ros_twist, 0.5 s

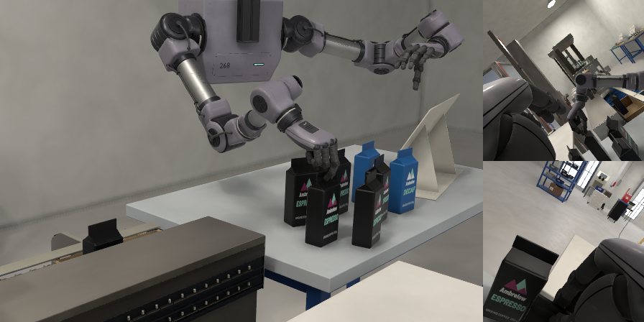R 659 -121 966, 14 20 -97, 92 33 21, 0, tips 15 37 123, 21 50 125, 5 50 123, -11 40 61, -27 37 56. L 451 331 1154, 15 -55 -82, -21 80 -57, 96, tips 15 12 123, 26 -106 124, 5 -106 125, -16 -106 122, -40 -102 103. Base. Camera 1784 -1059 1354, -82 51 -24, 52 85 3

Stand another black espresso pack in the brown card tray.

right_twist: {linear: {x: 0.000, y: -0.001, z: 0.058}, angular: {x: 0.00, y: 0.00, z: 0.00}}
right_gripper: {position: 0.000}
right_thumb: {thumb_x: 0.000, thumb_y: 0.000, thumb_z: 0.000}
right_index: {index_x: 0.000, index_y: 0.000, index_z: 0.000}
right_middle: {middle_x: 0.000, middle_y: -0.002, middle_z: -0.002}
right_ring: {ring_x: 0.000, ring_y: 0.002, ring_z: -0.007}
right_little: {little_x: 0.000, little_y: 0.002, little_z: -0.004}
left_twist: {linear: {x: 0.000, y: 0.000, z: 0.000}, angular: {x: 0.00, y: 0.00, z: 0.00}}
left_gripper: {position: 0.096}
left_thumb: {thumb_x: 0.000, thumb_y: 0.000, thumb_z: 0.000}
left_index: {index_x: 0.000, index_y: 0.000, index_z: 0.000}
left_middle: {middle_x: 0.000, middle_y: 0.000, middle_z: 0.000}
left_ring: {ring_x: 0.000, ring_y: 0.000, ring_z: 0.000}
left_little: {little_x: 0.000, little_y: 0.000, little_z: 0.000}
cmd_vel: {linear: {x: 0.000, y: 0.000}, angular: {z: 0.000}}
